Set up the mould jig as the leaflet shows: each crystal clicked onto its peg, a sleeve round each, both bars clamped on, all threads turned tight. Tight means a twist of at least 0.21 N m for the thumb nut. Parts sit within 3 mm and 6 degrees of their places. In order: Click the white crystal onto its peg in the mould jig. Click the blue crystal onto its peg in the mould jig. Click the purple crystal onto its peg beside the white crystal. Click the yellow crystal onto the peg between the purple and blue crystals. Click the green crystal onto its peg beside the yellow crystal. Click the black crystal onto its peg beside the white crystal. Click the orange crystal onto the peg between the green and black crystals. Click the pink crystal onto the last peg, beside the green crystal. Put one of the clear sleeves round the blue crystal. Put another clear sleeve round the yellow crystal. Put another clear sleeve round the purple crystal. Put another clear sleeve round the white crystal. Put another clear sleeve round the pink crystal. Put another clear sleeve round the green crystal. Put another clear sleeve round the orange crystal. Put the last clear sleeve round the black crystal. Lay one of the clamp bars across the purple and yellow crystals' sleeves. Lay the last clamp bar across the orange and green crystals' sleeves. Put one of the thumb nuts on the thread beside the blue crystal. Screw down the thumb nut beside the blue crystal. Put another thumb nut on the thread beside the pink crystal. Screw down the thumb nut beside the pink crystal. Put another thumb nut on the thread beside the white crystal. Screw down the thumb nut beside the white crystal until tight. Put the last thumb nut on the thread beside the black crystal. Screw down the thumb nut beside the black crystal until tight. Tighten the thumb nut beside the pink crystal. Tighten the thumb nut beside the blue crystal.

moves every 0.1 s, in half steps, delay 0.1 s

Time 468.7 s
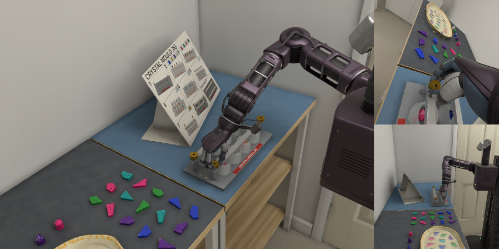C535 R509674442500600500411500454018t512525604i521553605m506558605r492536547l482535542e574608499

R496500505503516499500
R496500505501514498500
R496500505500510500500
hold
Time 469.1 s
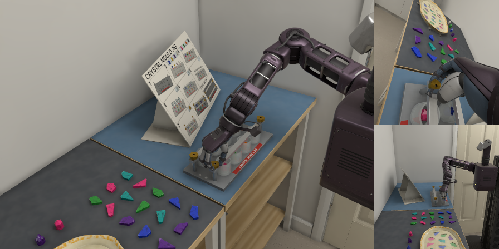C535 R509674442501600500408501462018t513525604i520554605m505558605r492536547l482535542e573609499

R500500500500498500500
hold
hold
R497500501
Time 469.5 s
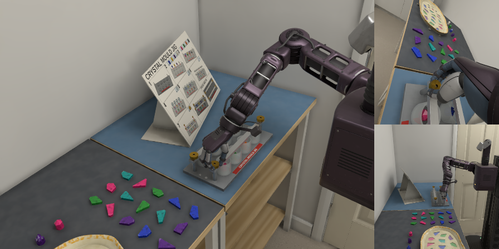C535 R509674442500600499408500461018t513526604i520554605m505558605r492536547l482535542e574609499

hold
Rt505516494i499495498m499490496
Rt501503500i500499500m500498500
Rt500498500i500502500m500502500
Rt500496500i500504500m500504500
Rt500491500i500508500m500508500r500499501l500500501
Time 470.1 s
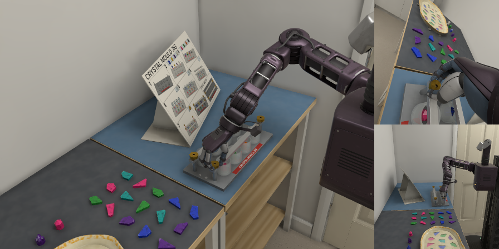C535 R509674442500600499408500462021t513524604i520555605m505559606r492536547l482535542e573609499

Rt500490500i499509500m500507500r500498503l501498502
Rt500493500m500502500r500499505l500499504
Rt500498500i500502500m500498500r500499504l501498504
Rl500499505
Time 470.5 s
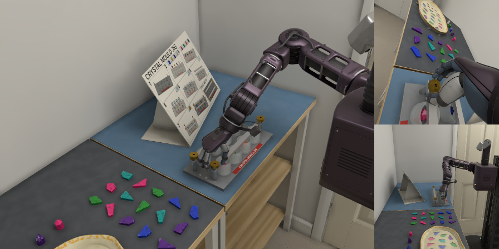C535 R509674442500600499407500462038t513515604i520564605m505566606r492534550l482533544e573609499

Rr500500502
Rr500500502
hold
Rr500500502
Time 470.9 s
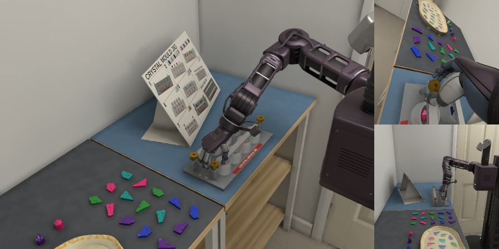C535 R509674442501600499407500462036t513515604i520564605m505564606r492534554l482532549e573609499

R500492500l500500501
R497470501
R485456509r500500501
R462464527500496500500
R444478543501494498500
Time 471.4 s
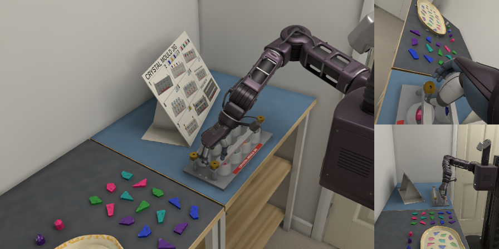C535 R508669443500600499407500462036t513515604i520564605m505564606r492534555l482532550e574606499

R437496546502494501500
R445508539502496501500
R464518527
R480520515502498501500e491512496
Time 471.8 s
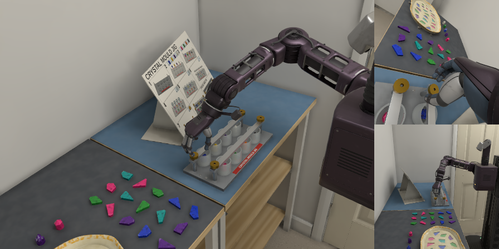C535 R496667452501600500409501458036t513515604i520564605m505564606r492534555l482532550e572608498

R490512507e495506498
Re498502499
hold
hold
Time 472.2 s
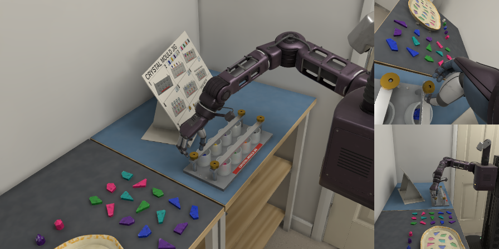C535 R493670455501600501409501458036t513515604i520564605m505564606r492534555l482532550e570611497

R502510496
R502520495
R502520495
R500514496500494500500
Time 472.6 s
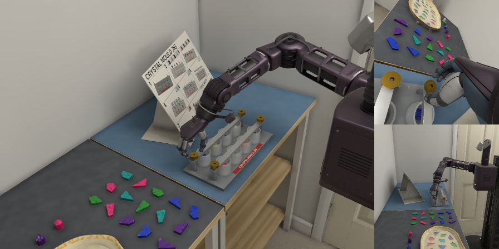C535 R494672454501600501409501458036t513515604i520564605m505564606r492534555l482532550e570612497

R499506497500466500500
R501502498500438500500e494566504
R500500500500418500500
R500500500500404500500
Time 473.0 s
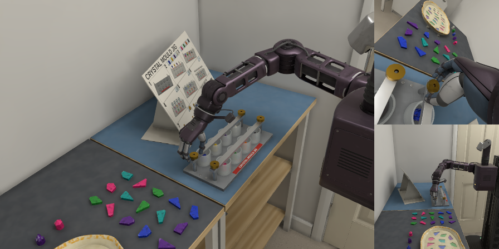C535 R493674454501600501421501439036t513515604i520564605m505564606r492534555l482532550e570619498

R499498497500418500500e463532466
R501500494499456502500
hold
R503502499500498500500
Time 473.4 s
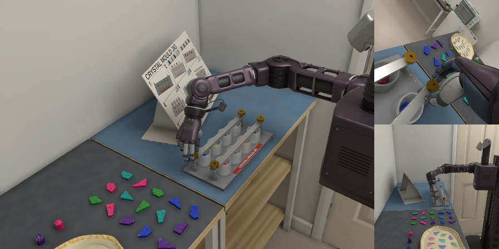C535 R493673454500600500462500407036t513515604i520564605m505564606r492534555l482532550e564627493

hold
hold
hold
Rt500505500i500496500m500495500
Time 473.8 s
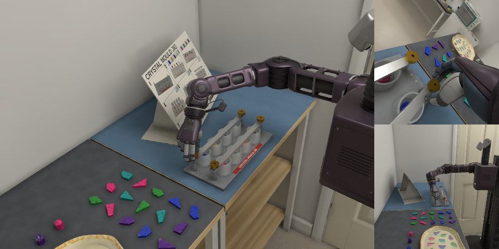C535 R494674454500600500463500407036t513515604i520564605m505564606r492534555l482532550e564628493

hold
Ri500496500m500494500
Rt499504500i500496500m500494500
Rt499504500i500496500m500497500
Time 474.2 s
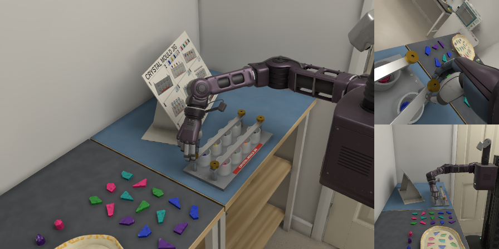C535 R494674454500600500463500407027t513519604i520559605m505559606r492534555l482532550e564628493

Rt500504500i500496500m500500499
Rt500504500i500501500
Rt501505499i499498500m500495499
Rt501514496i499493498m500489497r500500498l501501498
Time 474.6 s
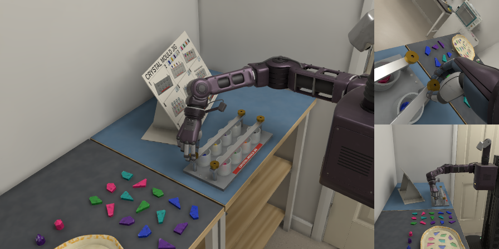C535 R494674454500600500463500407024t513522605i520558605m505559605r492534555l482532550e564628493

Rt502522492i498487496m500485495
Rr500500497
Rt501517494i499491498m500489496l501500498
Rr500500498
Rr500500498l500500498
Rr500500498l500500498
R501498498500508500500
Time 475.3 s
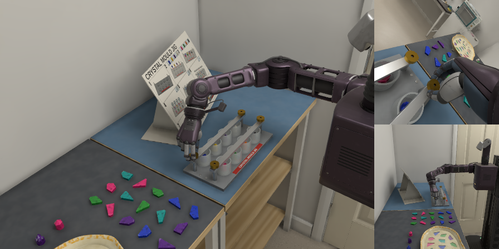C535 R493674454500600500463500407020t513524604i521557605m505556605r492534552l483533547e564628493

R501498498500524500500r500500498l500500498
R501498498502534501500
R501498498502538501500
R501500498501540498500t504517494r500501498l500501499
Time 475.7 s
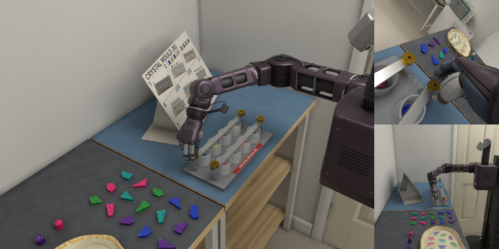C535 R493674454500600500450500413020t511524604i521556605m506556605r492534549l482533545e566627495

R500500500501540498500m499490496l500501499
R500498500500538500500t507519494i498491497m499489496e513470510
R501498498500538500500t508521492i498490496m499488495r500501499l500501499
R501498498500540500500t509523491i497488496m499487495
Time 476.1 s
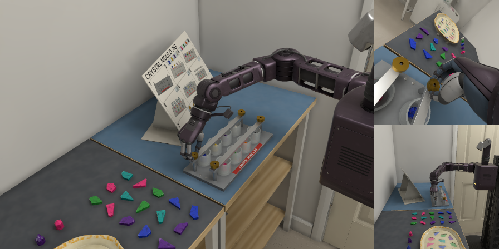C535 R493674454501600500428501430019t509525603i521556605m505555605r492534548l482534544e569622498

R501498498500540500500t509525490
R501498498500540500500t511525490m499487494r499501499e502462496
R501498498500540500500
R501498498500534500500
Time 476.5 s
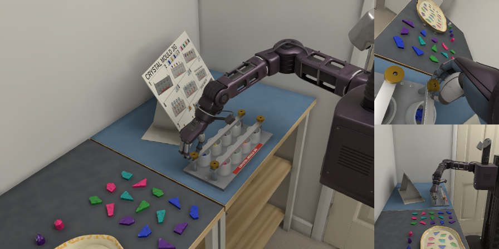C535 R493674454501600500412500453018t507525603i520555605m505555605r492535547l482535543e570615498

R501498498500526500500t513525490i498488496
R500498500502518501500
R500498500503514499500t514525490
R501498498501514498500
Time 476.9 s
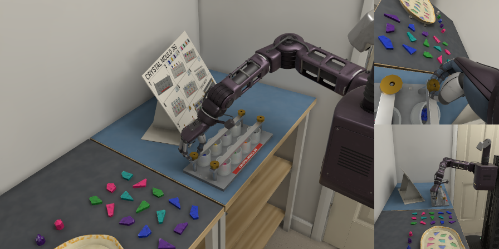C535 R493674454500600500405500470018t507525603i521555605m505555605r491536547l482535543e570612497

R500498496500514500500t513524489i497486495m500490496
R500498496500512500500
Rt514525489i496485495
hold
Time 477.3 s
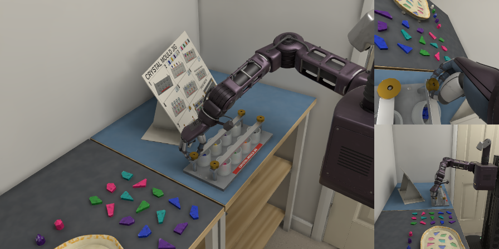C535 R493674455501600500402501478016t509526603i522556605m504552604r491536547l482535543e569611497

hold
R501498494500516500500t515524489m501492497e494488493
R501498494500532500500
R500498496500540500500
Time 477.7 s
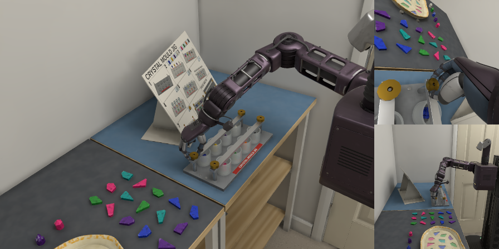C535 R494674455501600500402501483016t508526603i521557605m504552604r491536547l482535543e569610496

R501498494500540500500
R500498489500540500500t514524489i497483494m500495498
R499498487500540500500
R499496487500540500500
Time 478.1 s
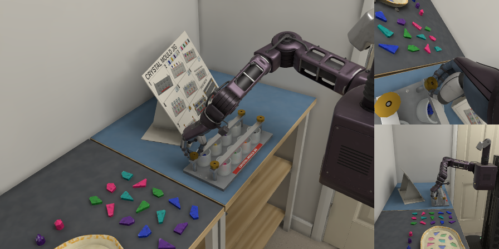C535 R494674456501600500401501510014t510527603i519556605m505549603r491536547l482535543e567609494

R499496487500540500500
R499496487500540500500e477490474
R498496486500536500500t507524491i499485496m500492497e477492474
R497496483500522500500
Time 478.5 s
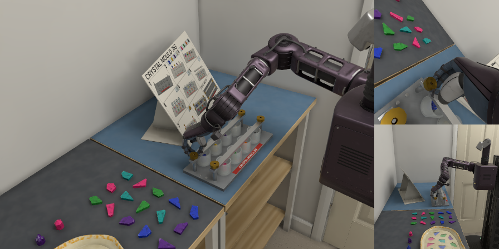C535 R494674456501600500408501538009t509529602i518555604m505546602r491536547l482535543e564609491

Ri500486496
Rt509519492i499484495m500494498
R497498483500500500500t510518492
R497498483i498484495m499494498
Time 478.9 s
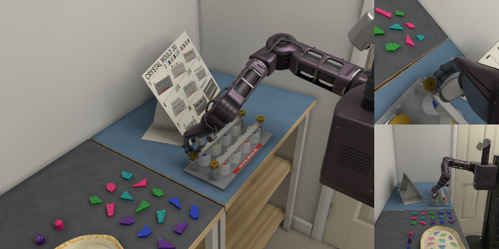C535 R494674456500600500412500548000t505536600i520554605m505543602r491536547l482535543e562609489

hold
R500498496500500500500t510518492i498484495m499493497
R500500496
hold
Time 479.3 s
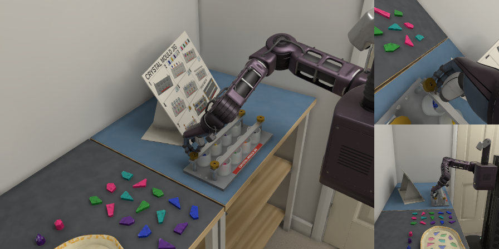C535 R494674457500600500413500549000t505536601i520552605m504543603r491536547l482535543e562609489

Rt510519491i497484494m499491495
Rt510520491
R500500496500500500500
hold
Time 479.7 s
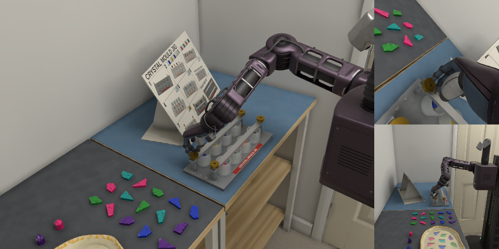C535 R494674457500600500413500549000t505537601i520551605m502544604r491536547l482535543e562609489

Rt510518491m503491495
Rt506513493
R505498494t503507496
Rm500494497
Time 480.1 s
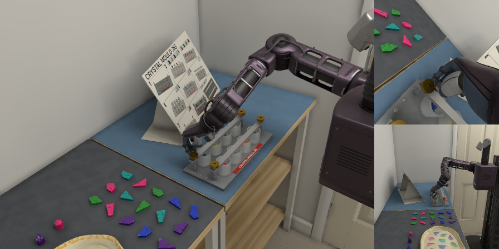C535 R493674457499600500413499550000t513548597i519548605m504540602r491536547l482535543e562609490

hold
hold
Rt502504497i499489496m501496498r500500501
Rt501490502i500499499m502507501r500500503l500500501
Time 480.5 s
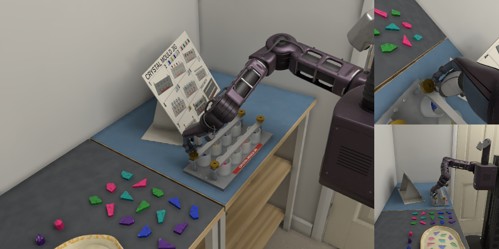C535 R493674457499600500413499550000t512548597i519548605m503538601r491536547l482535543e562609490

Rt500473506i501511501m501519504r500498507l501498505
Rt499466507i501515501m501522504r500499505l501498506
Rt499462508i501514501m501519504
Rt501462506i500508500m501513501r500500502l500500503
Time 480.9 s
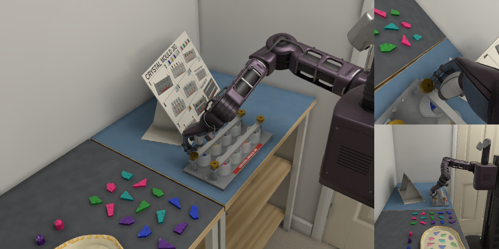C535 R493673458499600501413499550000t512541597i521556606m504552604r491534552l482533547e562609490

Rt504463505
Rt505476501r500500502l500500501
Rt501502501i499500500
Rt499512501m500500501r500500501
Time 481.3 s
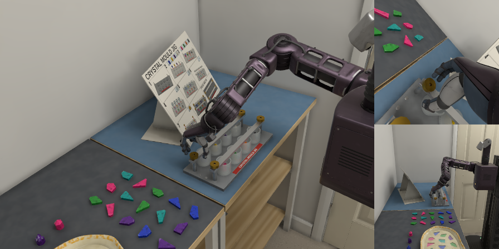C535 R494674456500600500413499549050t513501604i521564606m505564605r491534554l482533550e562609490

Rt499514501
Rm500499500r500499501
Rt500504500
R501496498
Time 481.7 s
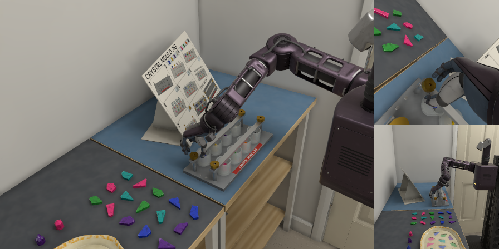C535 R494674457500600500413500549039t513513605i520564606m505564606r491534555l482533550e562609490

R501488498501496498500
R501480498499496497500
R499476497
R501480494
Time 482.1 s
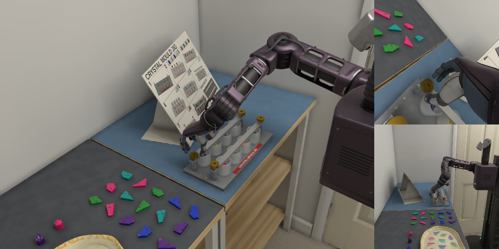C535 R494672457501600500412501548037t513515605i520564606m505563605r491533556l482533550e563608490

R501488483499502502500
R501494478
hold
R500504496
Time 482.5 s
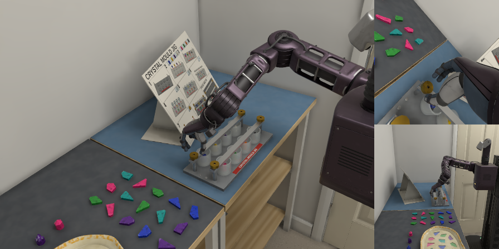C535 R494669454500600499413500548037t513515605i520564606m505563605r491533556l482533550e562606489

R501516498
R499524497
R499520497
R501512498
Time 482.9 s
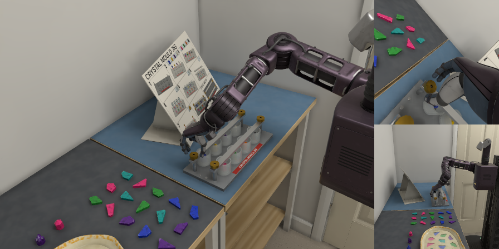C535 R494672454500600499412501548037t513515605i520564606m505563605r491533556l482533550e562608489

R501506498
hold
hold
hold
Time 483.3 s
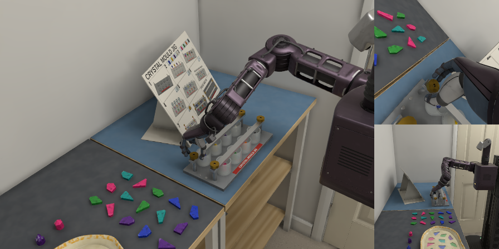C535 R494673454500600499413501548037t513515605i520564606m505563605r491533556l482533550e561609489

hold
R501500498502494501500
R501500498502456501500e521494521
R501500498500418500500
R503498499500402500500
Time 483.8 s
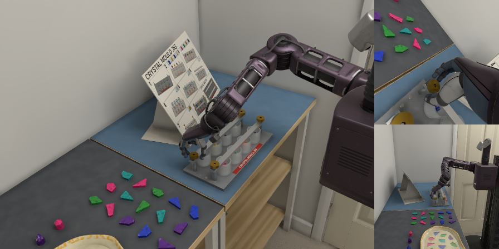C535 R493674454500600500404500530037t513515605i520564606m505563605r491533556l482533550e563609490

R503500499500406500500e531492525
R501500498500412500500
R499498497499416502500
R498498499499420502500e504562515
